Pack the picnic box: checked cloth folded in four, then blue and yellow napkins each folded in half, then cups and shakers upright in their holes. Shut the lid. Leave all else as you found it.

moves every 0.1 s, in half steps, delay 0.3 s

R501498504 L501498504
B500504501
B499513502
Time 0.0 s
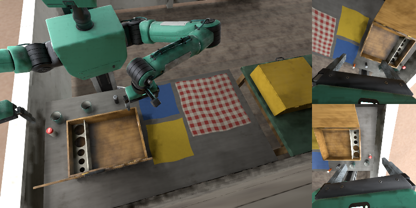C562 R386654302500600500409500458110e304624339 L495671337500600500409500457110e561629401

B497525504
B496537507
B495549509
L507500505 B494557510
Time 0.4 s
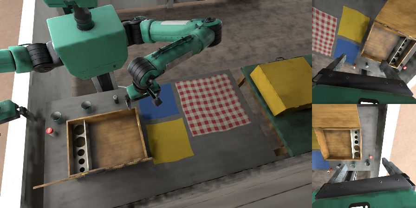C562 R389655303500600500409500458110e306624340 L497670338500600500410500457110e563629403

B493561510
B493563511
B493562511
B494560511
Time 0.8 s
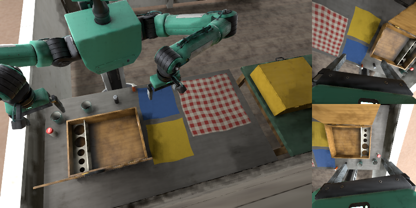C562 R413654315500600500411500455110e326623347 L521671353500600500411500455110e582629417

B494553510
B495546508
B496535506
B498523504
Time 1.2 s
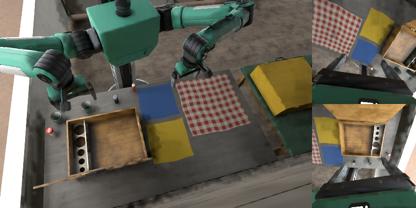C562 R439654328500600500412500452110e351624358 L546671370500600500412500452110e605629436

B499511502
B500508502
B500516503
B500529505
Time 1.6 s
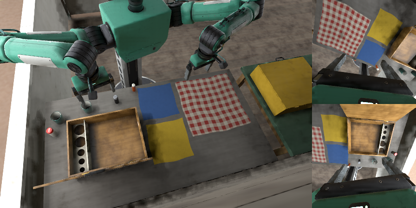C562 R453654336499600499413499451110e367624365 L559671379499600499413499450110e618629447

B499541507
R516492513 B498550510
B498558511
B499563512
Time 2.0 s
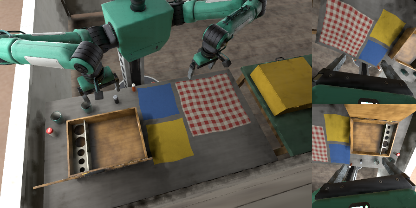C562 R460655339501600500413501450110e374624368 L565671383501600500414501450110e625629452

B499564512
B498562511
B498559511
B499552510
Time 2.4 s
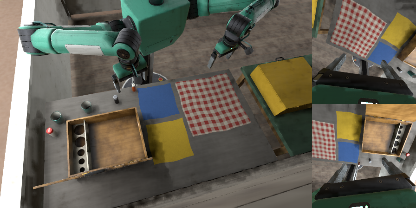C562 R488654352500600500415500447110e398624377 L592671400500600500416500447110e646629470

B499543508
B499532506
B500520504
hold
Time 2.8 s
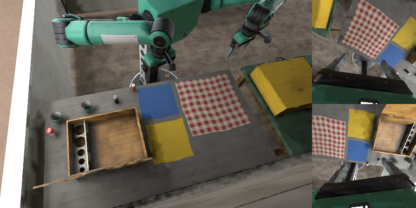C562 R510654364500600500417500445110e423624387 L613671415500600499417499444110e668629488

hold
hold
hold
hold
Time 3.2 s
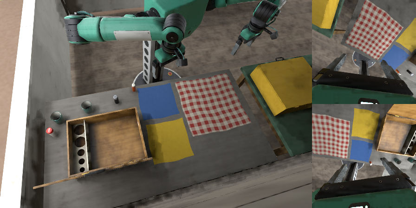C562 R520654369500600500417499444110e432624392 L622671422500600499418499443110e676629495

hold
hold
hold
L490522512500504500460
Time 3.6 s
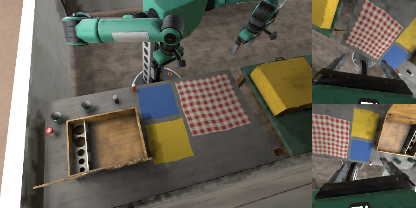C562 R519654369500600500417500444110e432624391 L621671421500600500418500443110e675629495

L479550525500510500460
L474570534500512500460
L471576537500514500460
L468580539500514500475e513532496
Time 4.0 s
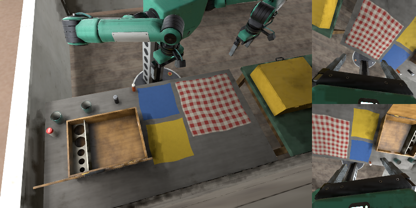C562 R519654369500600500417500444110e432624391 L620672422500600500417500444110e676629495

L468582539500516500500e509530494
L469582537500516500500e510532492
L467582537500514502500e508536487
L467582539500514502500e505536483
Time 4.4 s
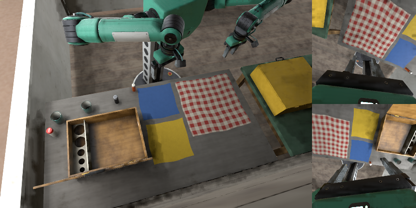C562 R519654369500600500417500444110e432624391 L613691430500600500411500454045e679636495

L468580539500516500500
L468580539500516500500
L469578535500514500500
L474568532500512500500
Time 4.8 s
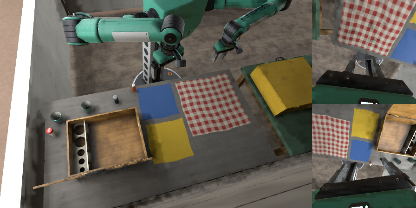C562 R519654369500600500417500444110e432624391 L606710437500600500406500465045e680643492

L479550525500510500500
L489526516
L497508508
hold
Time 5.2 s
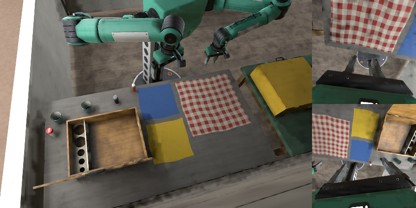C562 R519654369500600500417500444110e432624391 L600724443501600500404501473045e680651487

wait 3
L501498504
L503498505
hold
hold
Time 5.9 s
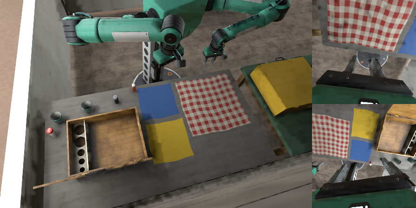C562 R519654369500600500417500444110e432624391 L599728445500600500403500476045e680654485

L500498502
hold
R503498505
R506500509503502496500
R513504517505506493500
R520508522510510490500
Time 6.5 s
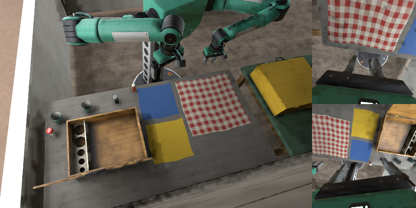C562 R519654369500600500417500444110e432624391 L599728445500600500403500476045e680654486

R530510528513514486500e500502498
R536512535517518483500e500502500
R543510542522522480500e498506498
R548508547526524478500e499510496
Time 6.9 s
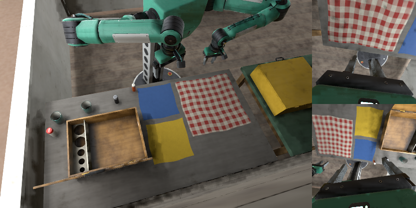C562 R522655371505600504415506447110e432625391 L599728445500600500403500476045e680654486

R553504552531528477500e499510494
R559498554537534476500e499510494
R568488553543538475500e501510492
R573478546545538474500e504510491
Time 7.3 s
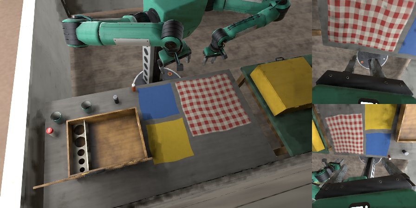C562 R531658379520596517411525463110e431626391 L599728445500600500403500476045e680654486

R578468539550542472500e506510489
R582456529554544473500e508510487
R583448515558546474500e511510486
R585438501562550475500e513508486
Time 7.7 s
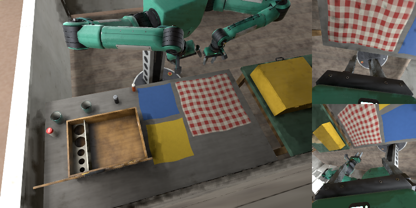C562 R545656389544583535412547498110e431628389 L599728445500600500403500476045e680654486

R584434487567554476500e513510484
R578432472573554479500e513510484
R571434454579556480500e515508484
R564440437583558481500
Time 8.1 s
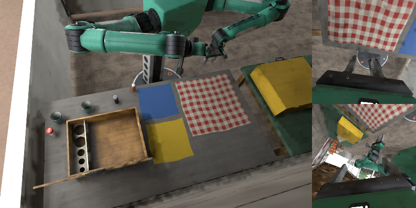C562 R565644392575550544434551555110e433629387 L599728445500600500403500476045e680654486

R554450418587558481500
R544464402590560484500
R532482390592560484500
R520502382596562485500
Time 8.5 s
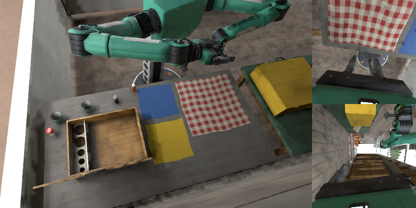C562 R580631380595515527471511595110e436630384 L599728445500600500403500476045e680654486

R511522374598562487500
R508540375598562487500
R514558381602564486500
R524576391606566487500
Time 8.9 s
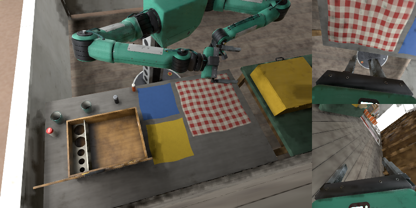C562 R586629356599499487510446583110e439633381 L599728445500600500403500476045e680654486

R531592410606568485500
R532606435604568486500
R530620461602570488500e604512462
R523626488595572491500e606524464
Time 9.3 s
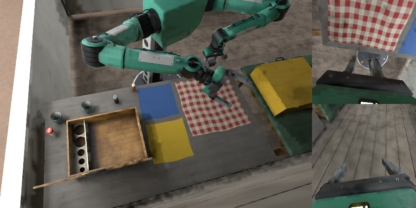C562 R589643331584515448526404513110e449634375 L599728445501600500403501476045e680654486

R518632513590574496500e605532468
R516632535585574501500e609536473
R522622549577572502500e609540479
R530604548565570502500e608546485
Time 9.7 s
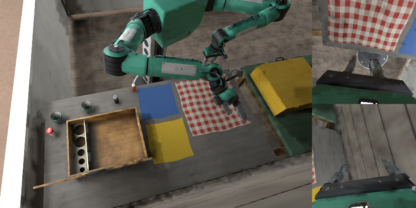C562 R595669323555554436502423436110e469636367 L599728445500600500403500476045e680654486

R539588542555566498500e603550490
R546578537545562496500e596548497
R546572535540558495500e589550502
R546566537535556496500e586552506
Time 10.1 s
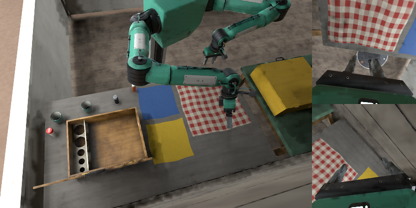C562 R601695332525585454460466415110e491645363 L599728445500600500403500476045e680654486

R542562538531552499500e575550510
R537556541528546501500e567546512
R531552540526542503500e561548513
R527544540522538502500
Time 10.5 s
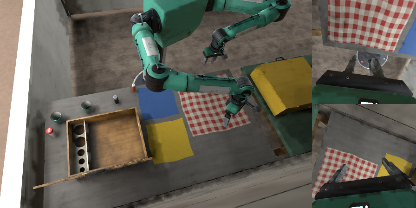C562 R610709339513595471429489431110e509655363 L599728445500600500403500476045e680654486

R524540537520532504500
R518532534517528505500
R513526529513522504500
R510520522510518502500
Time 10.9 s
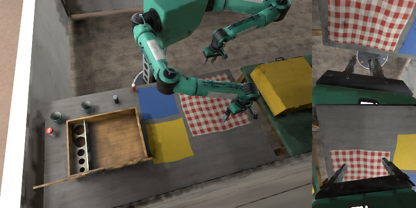C562 R619722348504599490409500459110e522664365 L599728445500600500403500476045e680653486

R505514515506512501500
R500506510504506501500
R499500504
R500498502500500500500
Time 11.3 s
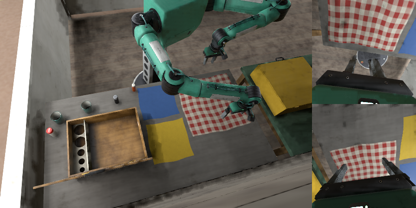C562 R622727353501600499403500474110e528669367 L599728445500600500403500476045e680654486

hold
hold
hold
hold
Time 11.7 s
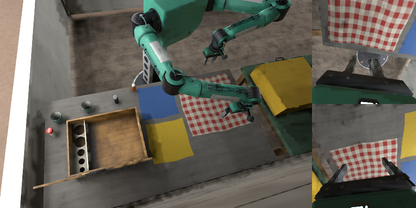C562 R622728354500600500403500476110e529670368 L599728445500600500403500476045e680654486

R496496501
R495496503
R497496504
hold
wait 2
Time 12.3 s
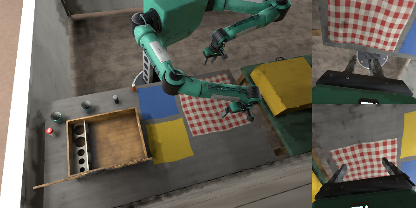C562 R622728354500600500403500475110e529670368 L599728445500600500403500476045e680654486

R498526500500500500460 L501526496500500500505e503514496
R500554498500500500460 L502556490e500532488
R501582494500500500460 L503580482e499550482
R503592494500500500474 L506590481e499556482
R501600494 L506598481e497562481
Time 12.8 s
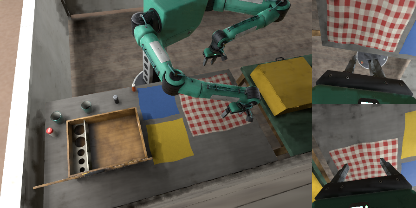C562 R622729354500600500403500476098e529671368 L600730445500600500403500476045e680654485

R503598496 L505598483e495564483
R500596498 L503596486498500502500
R500588500 L501588492
R498566500 L500566498
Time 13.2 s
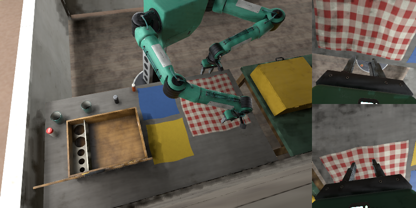C562 R623749353500600500403500476050e532681369 L601749441500600501403500476050e679666481

R498546502 L498546500e493526493
R498520502 L498522502
hold
hold
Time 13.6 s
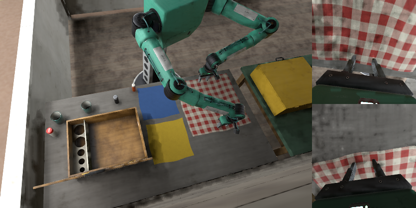C562 R624769352500600500403500476050e534691372 L602769439500600500403500476050e678679479

hold
hold
hold
L496498499
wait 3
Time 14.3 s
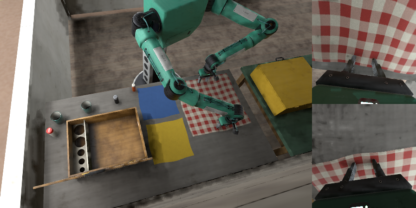C562 R623771352500600500403500476050e535693373 L602771439500600500403500476050e677680478

R500500502 L498500502
R498502502 L498502502
R498504502 L498504502
R498506502 L498504500
R498506502 L498504500
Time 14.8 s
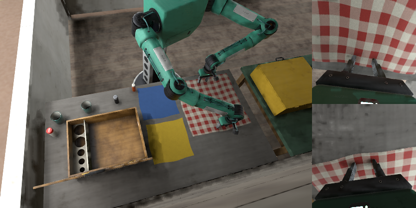C562 R624771352500600500403500476050e535693373 L602771439500600500403500476050e677680478

R498506502 L500504502
L500504502
L500504500
L498504500
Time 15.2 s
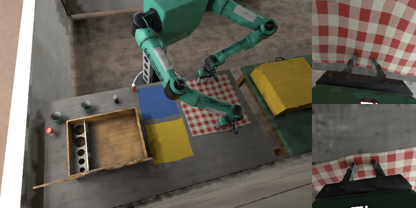C562 R623772352500600500403500476050e535694373 L601772439500600500403500476050e677681478

L498504502
hold
L498504502
R498504502
hold
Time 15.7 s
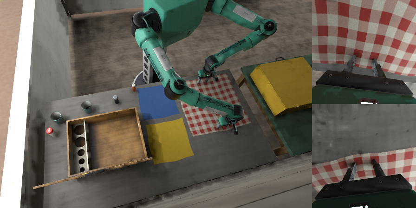C562 R624772352500600500403500476050e535694373 L601773439500600500403500476050e677681478

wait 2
R498506502500500500495 L500504502500500500495
hold
L498506502
hold
R498506502500500500495 L498506502500500500495
hold
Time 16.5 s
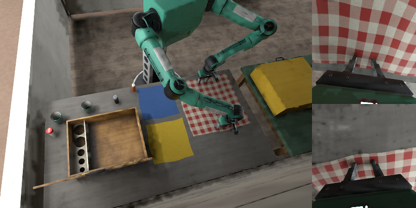C562 R624772352500600500403500476045e535694373 L602773439500600500403500476045e677681478

R498506502502500500497 L500504502500500500497
hold
R498506502500500500495 L500506502500500500495
hold
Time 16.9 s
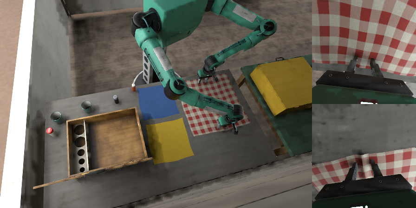C562 R624772352501600500403500476038e535694373 L601773439500600500403500476038e677681477

R498506502500500500495 L498504502500500500495
hold
R498506502502500500495 L500506502500500500495
hold
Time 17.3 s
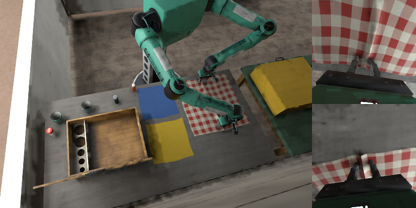C562 R624772352501600500403500476029e535694373 L601773439500600500403500476029e677681478

R498506502500500500495 L500504502500500500495
hold
R498506502500500500495 L498506502500500500495
hold
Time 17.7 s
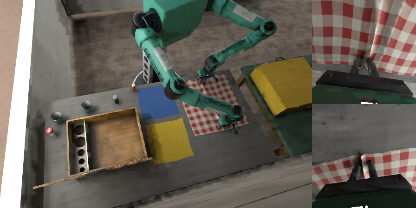C562 R624772352500600500403500476019e535694374 L601773438500600500403500476020e677681478

R496506501500500500495 L500504502500500500495
hold
R498506502500500500497 L500506502500500500497
hold
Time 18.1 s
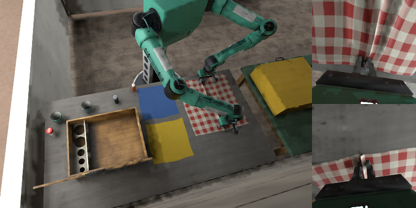C562 R624772352500600500403500476010e535694374 L601773438500600500403500476011e677681477

R496506501502500500497 L499504504500500500497
hold
hold
hold
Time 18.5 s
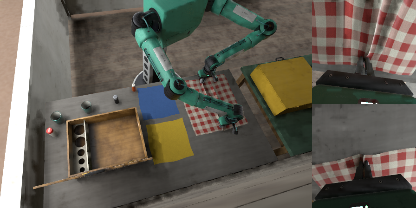C562 R624772352501600499403501476005e535694373 L601773438500600499403500476007e677681478

R496478501500500502500 L500478502502498498497
R490448500500500502504 L496448501
R472420495 L474424495502500500500
R449412491 L451416489502500500504e480454464
R428416485 L432418484e466456443
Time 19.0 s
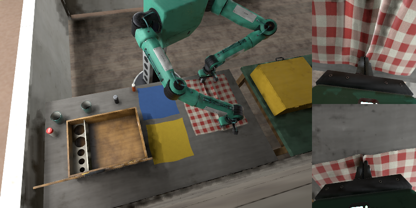C562 R624771352500600500403500475002e535693373 L602771438500600500403500475002e677681478

R420424481 L422426482
R418428479e426456470 L420430481
R418428481500500502500 L420430481
R418428481 L420430481
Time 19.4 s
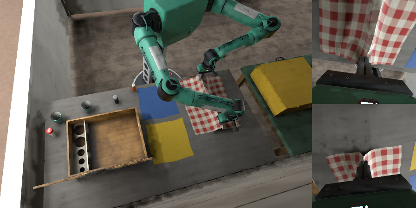C562 R614754350500600500403500475002e523684366 L593755436500600501403500475002e673671471

R416426481 L418428481e437460444
R418428481 L420432481
R422430482 L424434482
R433440486 L435442486
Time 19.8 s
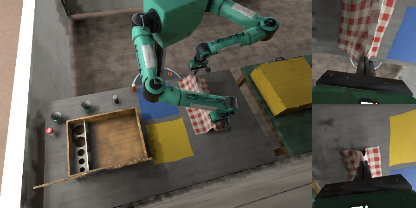C562 R597739345500600499403500476002e504675360 L576739432500600501403500475002e661664458

R449454489 L451456491
R472474495 L474476497
L494492501
L502498502
